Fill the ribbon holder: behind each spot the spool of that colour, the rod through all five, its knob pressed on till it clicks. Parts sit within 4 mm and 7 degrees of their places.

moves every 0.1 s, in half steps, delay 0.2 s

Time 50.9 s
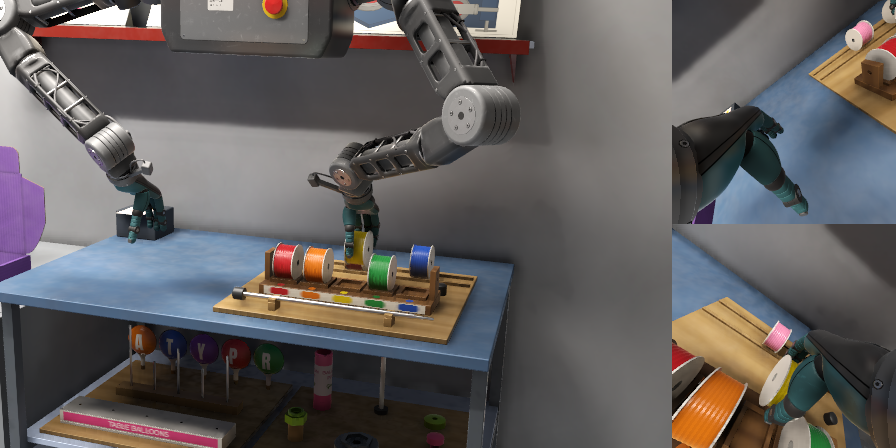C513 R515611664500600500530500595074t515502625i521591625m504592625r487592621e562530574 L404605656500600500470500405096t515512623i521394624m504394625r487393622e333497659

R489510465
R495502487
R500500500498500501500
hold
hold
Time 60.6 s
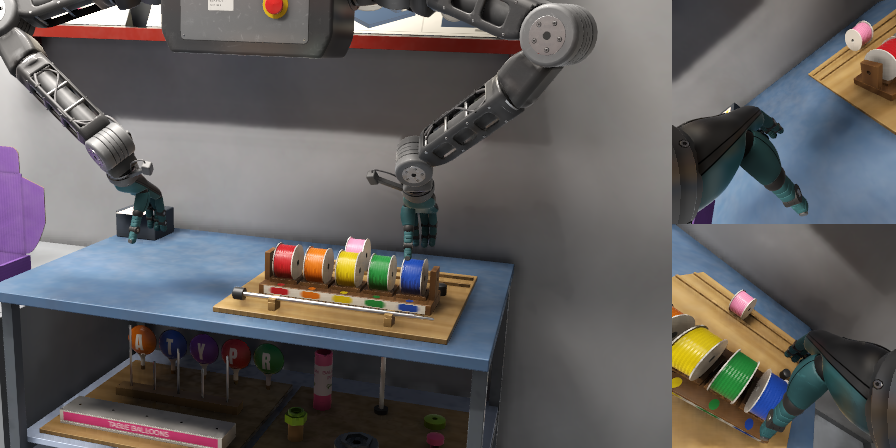C513 R544605640501600499529501596096t515487623i521606624m503607625r487607622e591497574 L404605656500600500470500405096t515512623i521394624m504394625r487393622e333497659

Ri502500500m502500500r502448450
Rr502474454
hold
hold
Rr500501495
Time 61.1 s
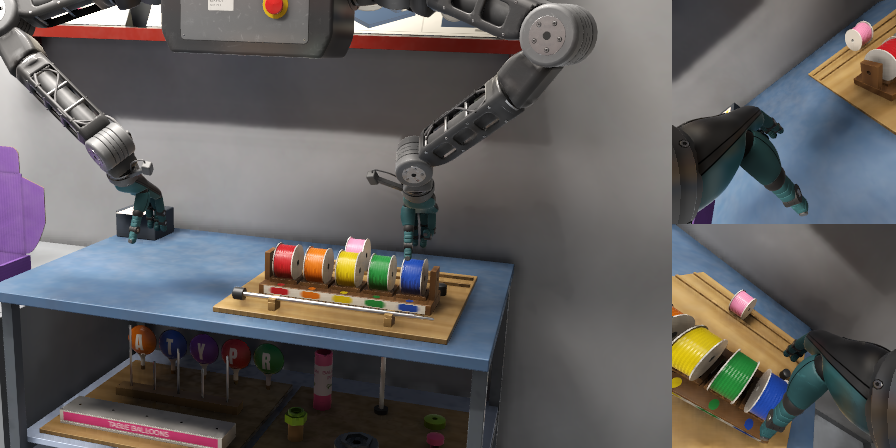C513 R544605640501600499529501596096t515487623i524606624m506607625r489540576e591497574 L404605656500600500470500405096t515512623i521394624m504394625r487393622e333497659

Lm500501500
Li498500500m500515500r500508501
Li496500500m500547485r500538496
Li495500500m501554465r502563471
Lm502540454r502552450
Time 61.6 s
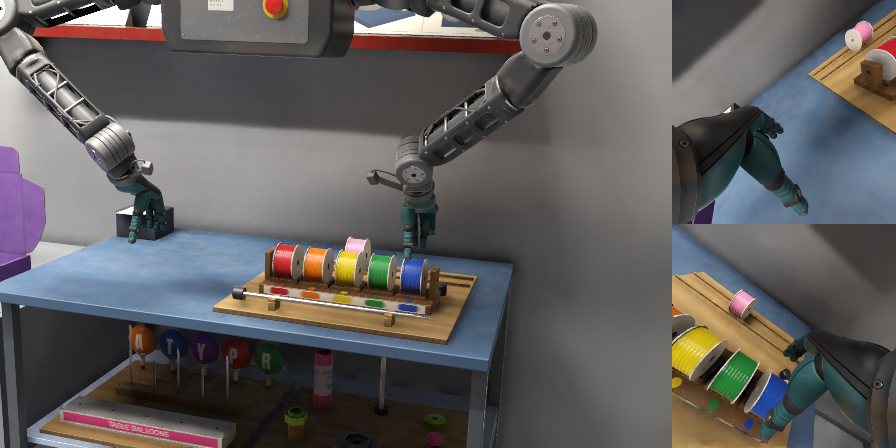C513 R544605640501600499529501596096t515487623i524606624m506607625r490540566e591497574 L404605656500600500470500405096t515512623i521394624m504398625r487395622e333497659

Li498500500m502516466r503526455
Lr501504474
Lm501501494
Lm500501498r500499496
R499500494t500512501i500483501m500488500 L509502496t500489501i500511501
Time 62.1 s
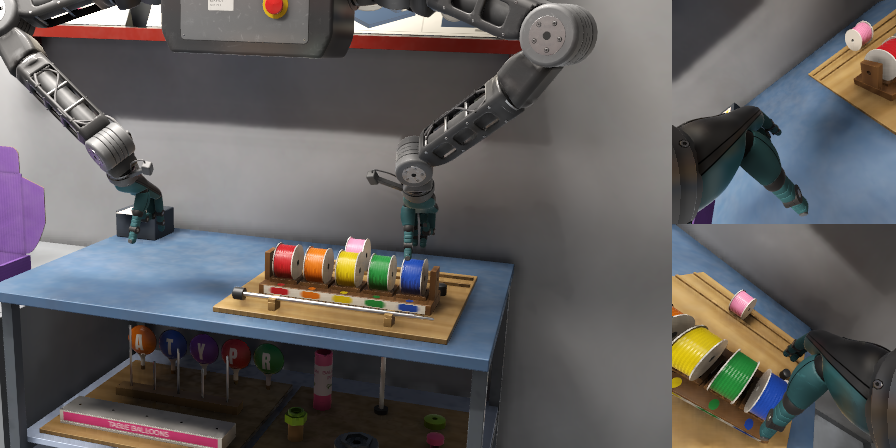C513 R544605640501600499529501596096t515487623i524606624m506607625r490540566e591497574 L404605656500600500470500405072t515512623i515395624m506456576r490461570e333497659

R497500481e513492512 L524506490
R495502467t500514501i500486501m500488500e519490520 L542510481t500486501i500514501
R495502458i500487500m500488500e514488515 L557514476t500488500i500513500
R490504449i500487500m500488500e513488512 L563514470t500494500i500502500
R488504445501500502500t500503498i500488500m500488500e512492514 L565516469t500490500i500509500m500500499r500500499
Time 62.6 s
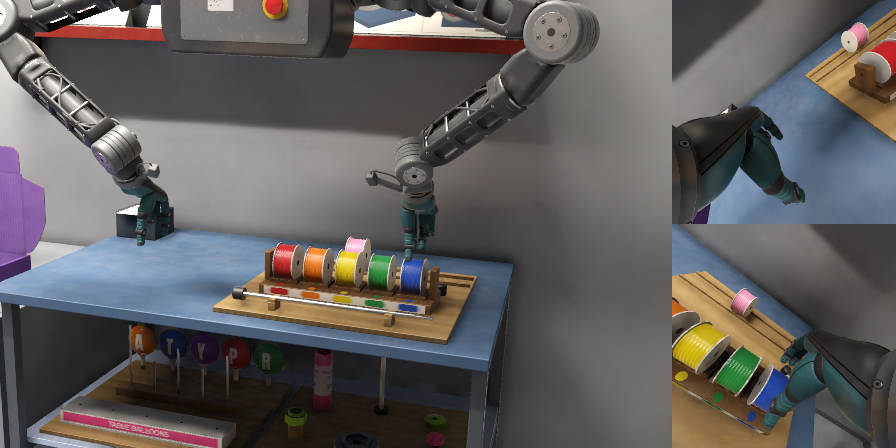C513 R543605637501600499529500596078t515500626i524589625m506595625r490540566e593496576 L409607654500600500470500405053t515500624i515407625m506457574r490460566e334501654

R489502447t500509499i500495500m500488500e512494514 L566516471t500496500i500504500m500499500
R489502443t500511500i500495500m500489500e509498513 L566516471t500491500i500510500m500500499
R489504443t500512500m500495500e503500505 L566514471t501479497i501521497m500500497r500500497
R488506445501502502500t500501500i500499500e499502498 L566514471500498500500t500501500i500498500m500500501r500500501
R489514447t500504499i499496499m500497499r500500499e495508494 L565516469r500500501
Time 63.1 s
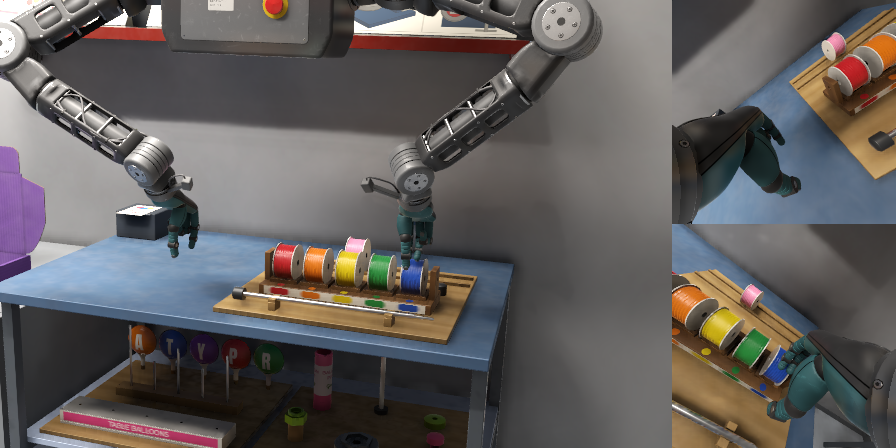C513 R541606624501600500529500596051t515510624i524575625m506577625r490540566e596494579 L425610647500600500470500405037t515489625i515418625m506456574r490460566e343515640

R491526451t500504500i500499500m500498500r500500501e487516488 L565516469i499488501m500500502
R493536463m500499500r500500501 L564514472
R495544478498500501500t500500501 L564516472t500501500
R497542490t500505499i500498499m500497499r500500499 L559514475
R500536496t500501500i500501500m500500501 L548510480
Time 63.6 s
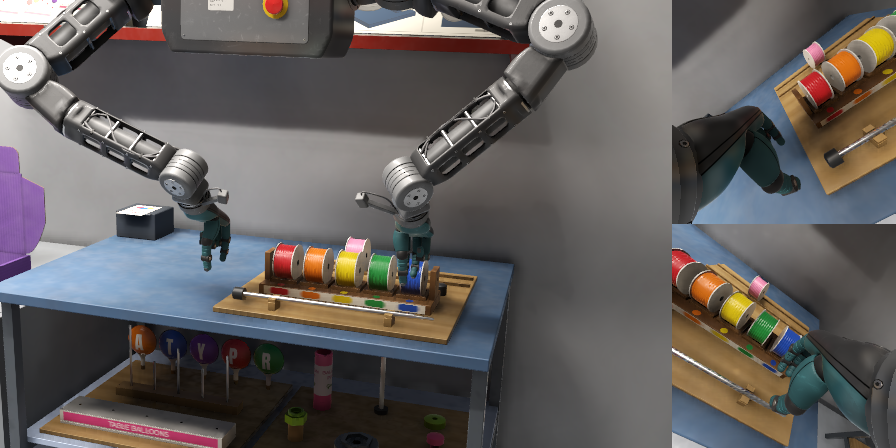C513 R538611609500600500530500595037t515519624i524571625m506572625r490540566e593497577 L445615638500600500471500404036t515489625i515418625m506456574r490460566e356526628

R499524498t500502500m500501500r500500499 L531508486
R500510500r500500501 L514504493
Rr500500501
hold
hold
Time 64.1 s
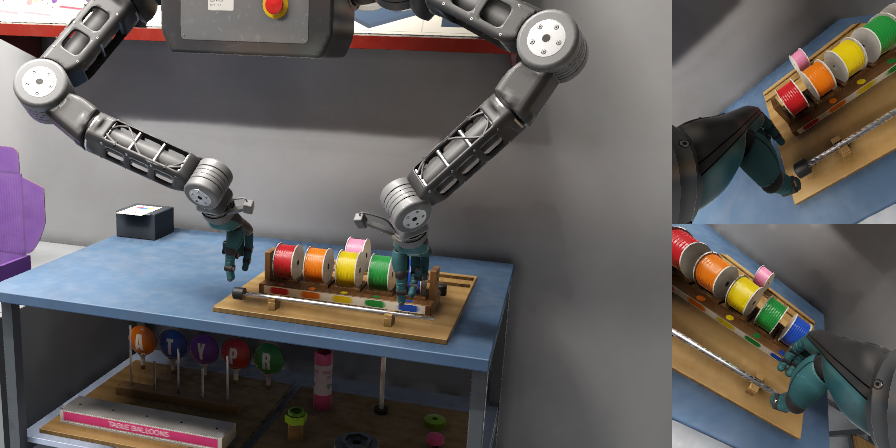C513 R537619607500600500530500595036t515521624i524572625m506572625r490540566e589502575 L456618633500600500470500404036t515489624i515418625m506456574r490460566e366531622

R500518500t500505500i500495500m500496500 L503522496t500495500i500505500
R501538502 L504546494497498499500
R501542502t500505500i500495500m500496500 L503548496t500495500i500505500
R500536500t500504500i500495500m500496500 L502538499t500496500i500505500
R500524500t500504500i500495500m500496500 L500524500t500496500i500505500
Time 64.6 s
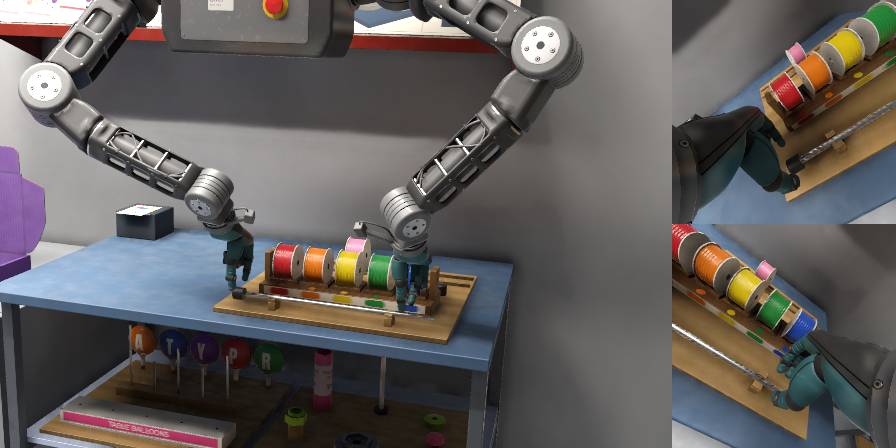C513 R537624608500600500530500595027t515526624i524568625m506569625r490540566e587505574 L457624632501600499471499404030t515485625i515422625m506456574r490460566e368532622

R502512499t500504500i500495500m500496500 L500510500t500496500i500506500
Rt500504500i500495500m500496500 L500504500t500496500i500506500
Rt500504500i500495500m500496500 Lt500496500i500506500
Rt500504500i500495500m500496500 Lt500495500i500506500
Rt500504500i500495500m500495500 Lt499495500i500506500
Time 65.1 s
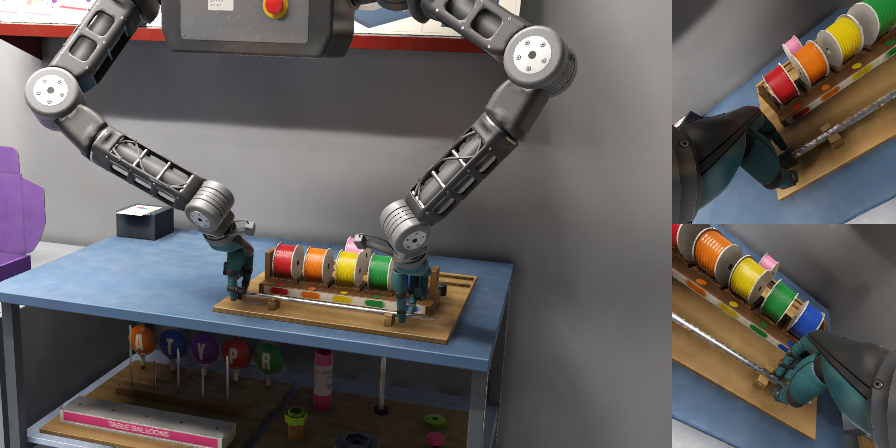C513 R537629608500600500530500595015t515532624i524560625m506562625r490540566e584508573 L457628632501600499471499404020t515479625i515430626m506457574r490460566e370534623

Rt500505500i500495500m500495500 Lt499495500i500506500
Rt499500500i500499500m500495500 Lt500495500i501506500
Ri499500499m500495500 Lt501494498i501507498
Rt500507498i499495498m500499499r500500499 Lt502481494i503519493m500500498r500500498
R500496500t501514496i498493498m500498498r500500497 L498496501t503470488i505529486m500500497r500500497
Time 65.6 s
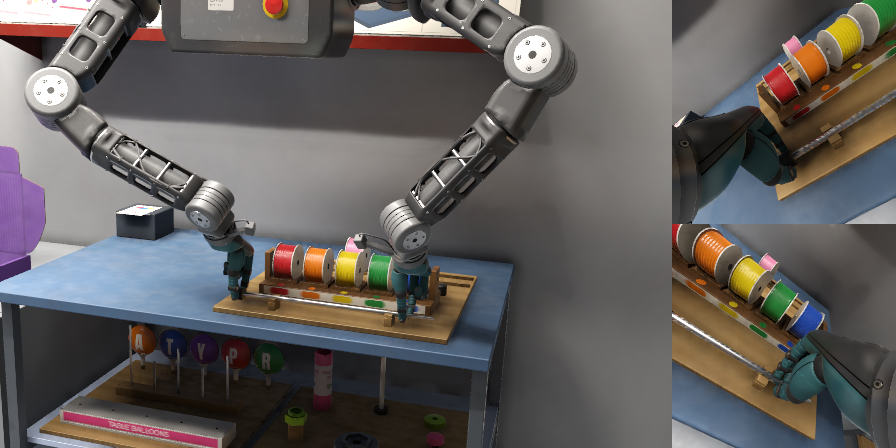C513 R537628608500600500530500595008t515534625i524556626m506556626r490540566e585508573 L457628632501600499471499404012t515474625i515437626m506457574r490460566e370534623

R496468502t502518494i498491498m499496497 L499468503t503467487i506532484m500500497r500500497
R493438508i498491497m499494497r500500497 L495436507t503467487i506532484m500500497r500500497e470482502
R480418519r500500497 L481416516m500500497r500500497e454470510
R463416532t502515495 L466414531m500500497r500500497
R440436550r500500497 L443434547m500500497r500499497
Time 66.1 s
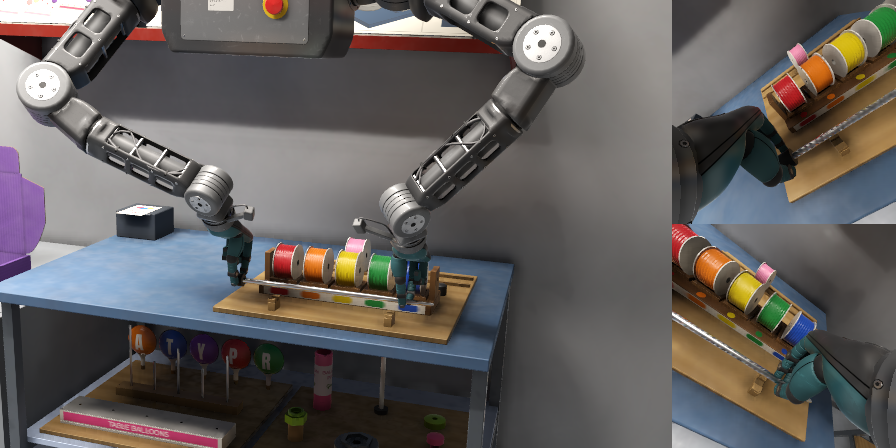C513 R537622608500600500530501595005t515536624i524556626m506556625r490540563e588504574 L456621633501600499471499404010t515472624i516438625m506456571r490460562e367532623

R421460562 L426460562
R413474571r500501497 L414474570m500500497r500499498
R412478569 L414478570
R411484567e434570484 L415482567m500500497r500499498e438442581
R410488566i498491496r500501498e426574490 L413488566e443438587
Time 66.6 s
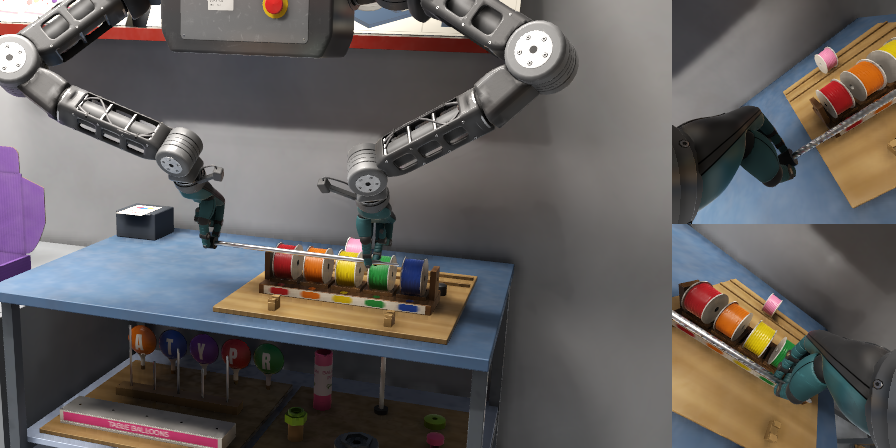C513 R518606624500600499530501595005t515536624i524555626m506556625r490541558e584507572 L437605648500600499471499404010t515472624i515438625m507456566r490459558e349520633

R407492565e415576496 L411492567e452432587
R406496563e407574502 L409496564t504467486m500499499r500499499e461428587
R405500561e403570511 L408500562e471426589
R404500562e401564521 L406502563
R404502559e400558528 L406502563502500499500
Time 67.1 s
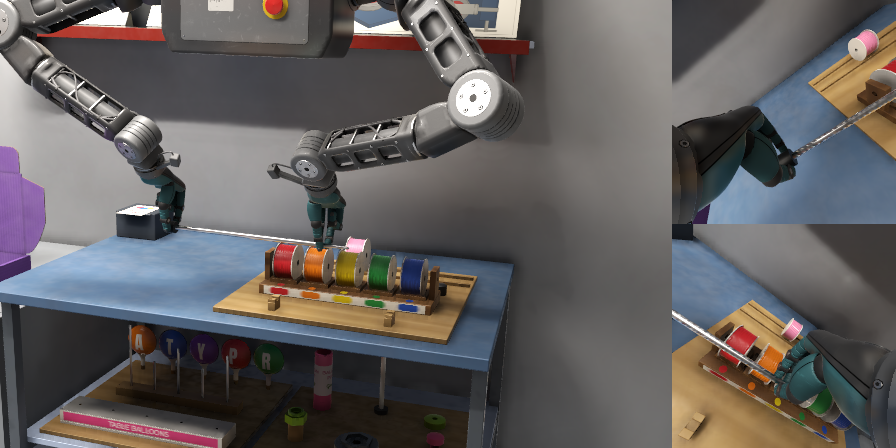C513 R496603640500600499530501595005t515536624i524555625m506556625r490542556e563526570 L415603664500600499471499404010t515472624i515438625m507456563r490457556e334502656

R404502559e401552534 L407502560
R404502559e400546541 L408502562
R404502562e403538547 L406502563
R404506559e405530552 L408504562
R411512554e412522553 L414512557
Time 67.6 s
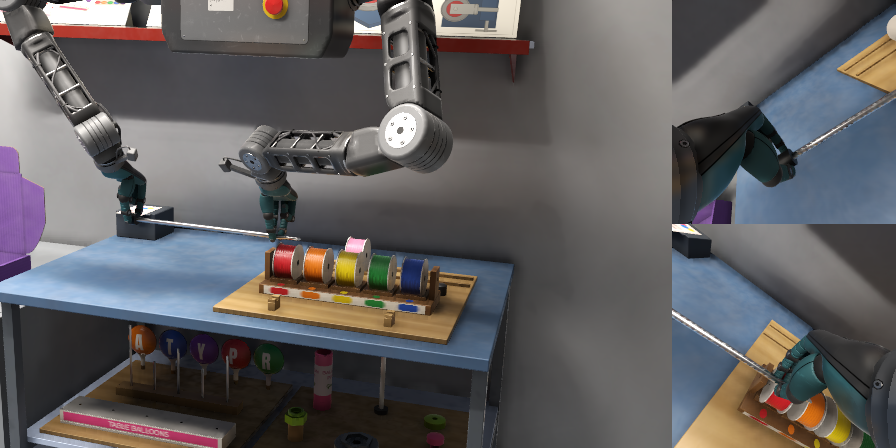C513 R468604658500600500530500595005t515536624i524555625m506556625r490542556e536541578 L387603683501600500471500404010t514472624i515438625m507455563r490457555e332482679

R435534540e437516548 L437536543
R461556524e463512539 L463558528
R485566510e483510529 L486566512
R496562504e495506521 L497560504
R500538500e499504512 L501536502
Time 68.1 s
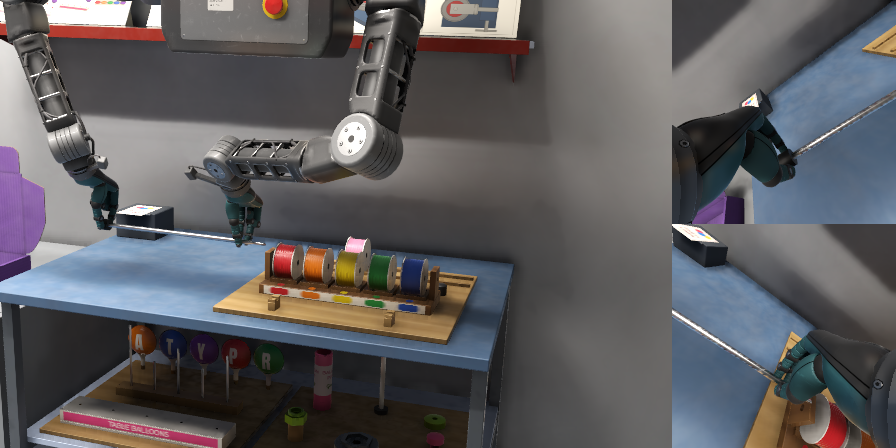C513 R451612669500600500530500595005t515536624i524555625m506556625r490542556e517547590 L370612694501600499471500404010t514472624i515438625m507455563r490457555e333478684

R499514498
L500502500t505468487
hold
R500502496 L503502496
R504502494 L505502497
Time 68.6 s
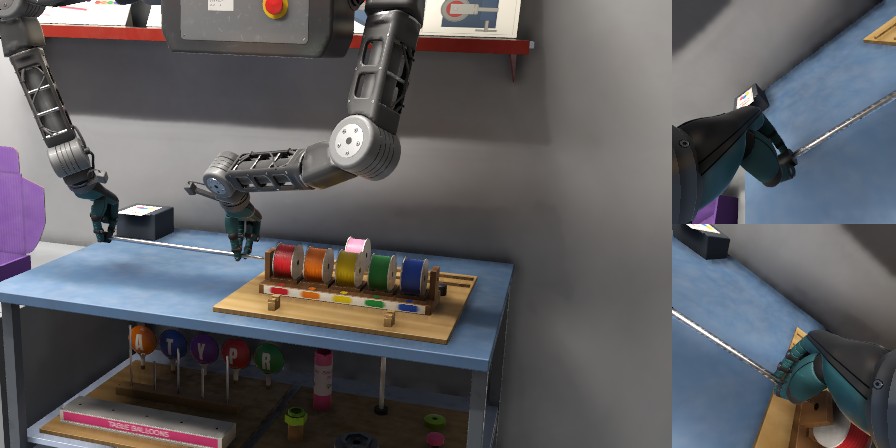C513 R451618670500600500530500596005t515536624i524555625m506556625r490542556e516548593 L370618695500600500471500404010t514472624i515438625m507455563r490457555e332485677

R507500492t504515495i498490497r500501500 L510502497
R510500493 L513502495
R512502492 L513502495
R510502493 L513502495
R511502495 L512502496
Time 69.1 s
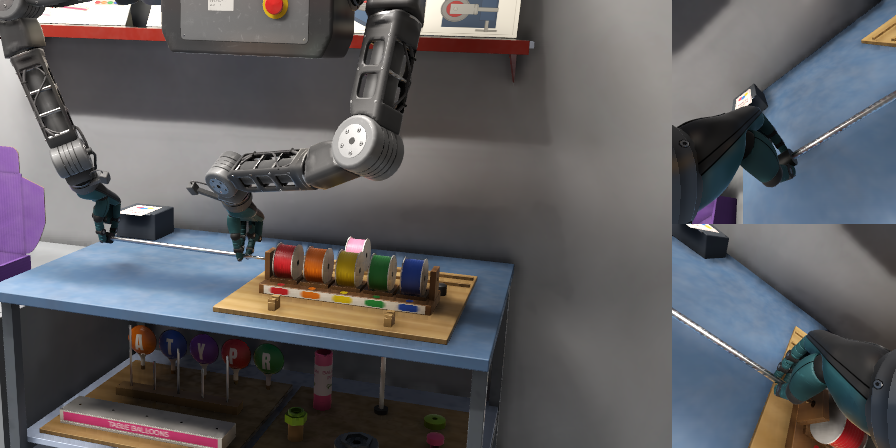C513 R452618669500600500530500596005t515536624i524555626m506556625r490543556e517548592 L372618694500600500471500404010t515472624i515438625m507455563r490457555e332486677

R511502495 L512500496
R511502495500502500500 L513500495
R511502495 L513502494
R511502495 L511502495
R511502495i497489496m500495498 L512502496
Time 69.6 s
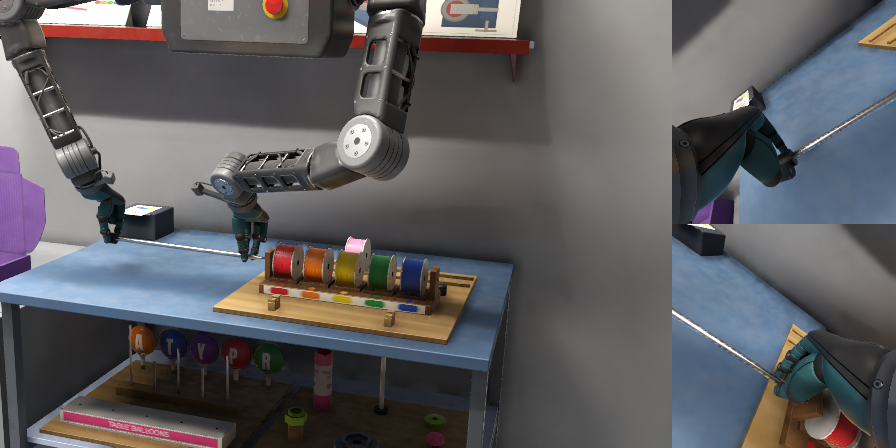C513 R455618668500600500530500595005t515536624i524555626m506556625r490543556e519548591 L374618693500600500471500404010t514472624i515438625m507455563r490457555e332487676

R511502495 L512502496
hold
L504500498
L502500499
Lt506467487
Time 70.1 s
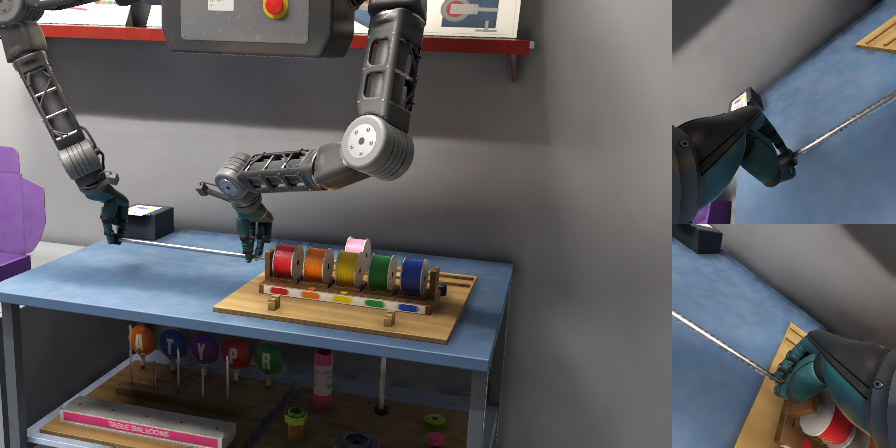C513 R457618667500600500530500595005t515536625i524555626m506556625r490543556e521548590 L376618692500600500471500404010t515472624i515438625m507455563r490457555e332488675

Rt503511497i498492497m500496499
R501500497t501504499i499497499m500499499
Rt500499500i500501500m500501500
R501500497t500497500i500503500m500504500
R501500497t501496500i500505500m500505500 L504502498
R503498496t501485499i501517499m500516500r500498504 L510502497
R503492496t500482499i500519499m500519500r500497506 L520500495
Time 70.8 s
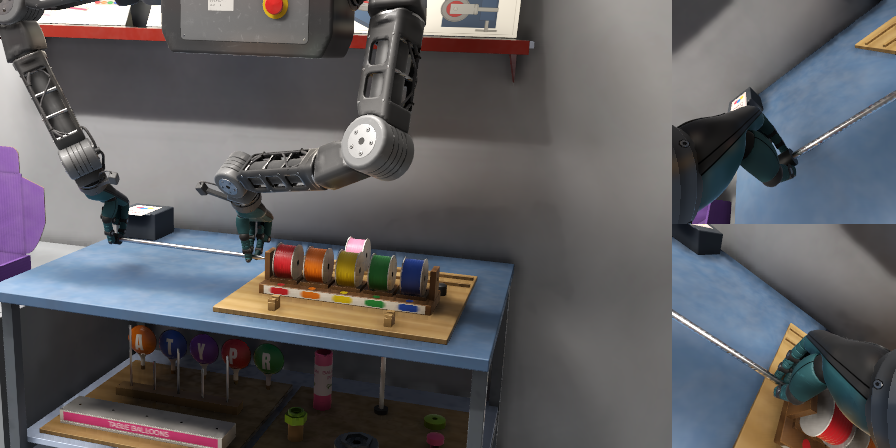C513 R457618667500600500530500595008t514534625i523556626m506557625r490543556e521548590 L377618692501600500471500404010t515472624i516438625m507455563r490457555e332488675

R502474499i500517499m500516500r500498507 L525500492
R503452501t500493500r500499505 L527500491
R514432502r500500504 L533500490
R532426502500498500500e529492481 L541500488
R562450503e552494483 L545502486
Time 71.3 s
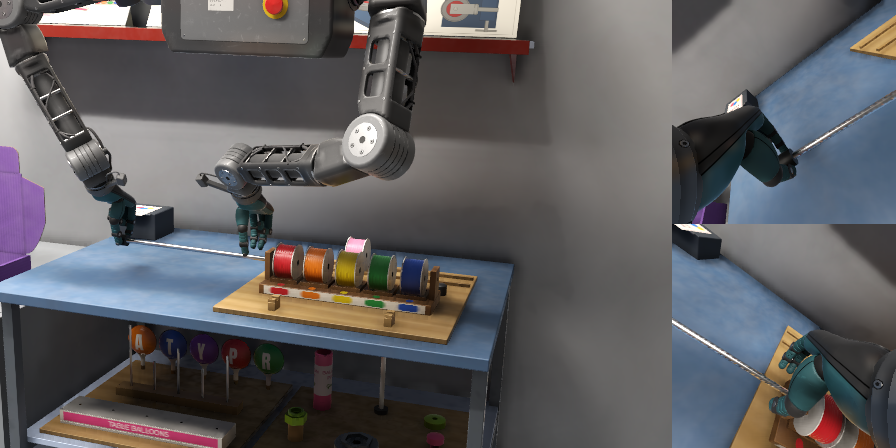C513 R457612667500600500530500595049t515515624i524578625m506579625r490540564e522547588 L382618691501600500471500404010t516472624i516438625m507455563r490457555e332490673

R585480504e568492484 L545500486
R594498504e574488483 L546500486
R596502503e576484486 L546500486
R596502503e577482488 L546500484
R597502505e576476491 L545500486
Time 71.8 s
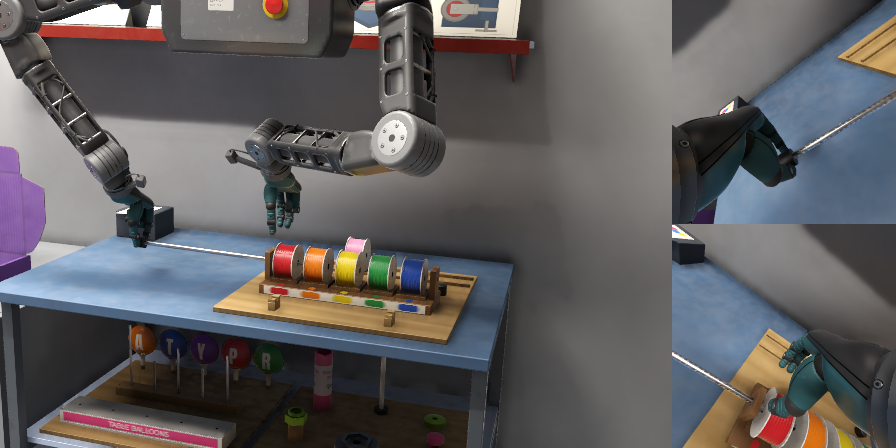C513 R472601668499600500529500596051t515514624i524579625m506580625r490540566e536544583 L392618688501600500471500404010t516472624i516438625m507455563r490457555e333496667

R596502503e577472493 L545500486
R594502504e576468495 L546500486
R596502503e577464497 L546500486
R596504503e578458499 L545500486
R596506499500496500500e581450502 L545500486
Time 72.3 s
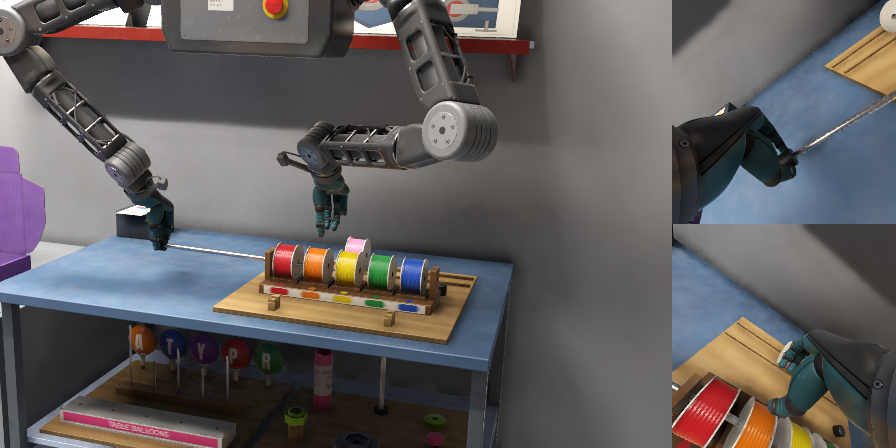C513 R501602669499600500529501596051t515514624i524579625m506580625r490540566e557537580 L406619683501600500471500404010t516472624i516438625m507455563r490457555e335504661

R594508495500492500500e582442503 L545500486
R593512489500488500500e584432507 L546500484
R592514487502484499500 L544500485
R592516483502482499500 L545500486
R592518478500480500500 L545500486
